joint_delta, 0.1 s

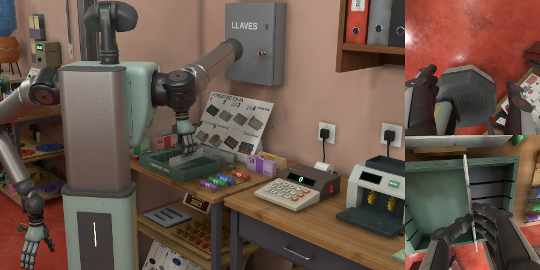R joints 113 29 -127 115 -66 11 -59, 447 -184 883, -8 -11 -99, -64 -76 13, 0, tips 0 -7 144, 23 6 146, 0 7 146, -23 8 147. L joints 33 63 -121 99 -5 -32 -88, 134 371 508, 0 0 -100, 97 -25 0, 126, tips 0 76 145, 23 -74 147, 0 -74 147, -23 -74 147. Torso joints 711. Base. Camera -1549 -560 1518, 95 14 -26, 15 -99 0

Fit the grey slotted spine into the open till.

R499498500496500503498500t500523487i500487494m500486493r500483492
